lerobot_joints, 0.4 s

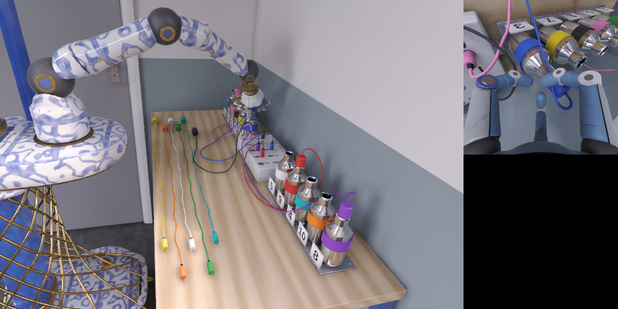R joints 3 59 20 65 19 34 -63, 731 204 139, 33 50 -80, 47 65 60, 25, tips 0 -22 132, 17 -2 127, -19 11 133. Torso joints 557. Base. Camera 320 -904 559, 25 85 -47, 97 -25 6
{"j1.pos": 2.6, "j2.pos": 59.5, "j3.pos": 20.4, "j4.pos": 65.4, "j5.pos": 18.7, "j6.pos": 34.4, "j7.pos": -63.4, "grip.pos": 17, "thumb_x.pos": 0.0, "thumb_y.pos": -21.9, "thumb_z.pos": 132.4, "index_x.pos": 17.2, "index_y.pos": -2.0, "index_z.pos": 127.0, "middle_x.pos": -18.7, "middle_y.pos": 11.2, "middle_z.pos": 132.9, "t1.pos": 556.9, "forward.pos": 0.0, "left.pos": 0.0, "turn_left.pos": 0.0}

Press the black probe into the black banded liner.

{"j1.pos": -0.6, "j2.pos": 60.5, "j3.pos": 18.4, "j4.pos": 62.9, "j5.pos": 18.4, "j6.pos": 34.4, "j7.pos": -59.9, "grip.pos": 38, "thumb_x.pos": 0.0, "thumb_y.pos": -21.8, "thumb_z.pos": 132.8, "index_x.pos": 40.2, "index_y.pos": 47.6, "index_z.pos": 137.6, "middle_x.pos": -18.8, "middle_y.pos": 11.3, "middle_z.pos": 132.9, "t1.pos": 556.8, "forward.pos": -0.1, "left.pos": 3.1, "turn_left.pos": 0.0}
